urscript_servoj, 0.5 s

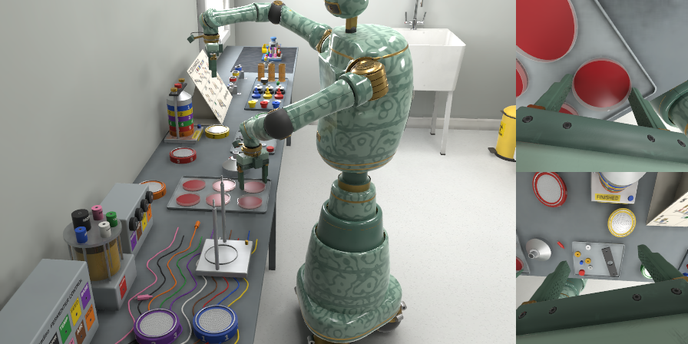R joints 126 54 -122 79 141 -104 48, 522 -403 320, 1 1 -100, 7 -100 -1, 105. L joints 79 19 -110 95 94 -81 40, 402 65 25, -1 2 -100, -91 -41 0, 86. Torso joints 368. Base. Camera 559 1746 920, -9 -89 -45, -99 11 -1
servoj([2.1938, 0.9361, -2.1337, 1.3837, 2.4635, -1.8072, 0.8418]) # right
rq_move(12) # right
servoj([1.3819, 0.3311, -1.9163, 1.6636, 1.6469, -1.4185, 0.7066]) # left
rq_move(55) # left
set_torso([0.368])
set_base([0.000, 0.000, 0.0000])

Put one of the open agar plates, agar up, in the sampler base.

servoj([1.5101, 0.3946, -1.8883, 1.7883, 1.7766, -1.4980, 0.7454]) # left
rq_move(60) # left
set_base([0.000, 0.000, 0.0001])
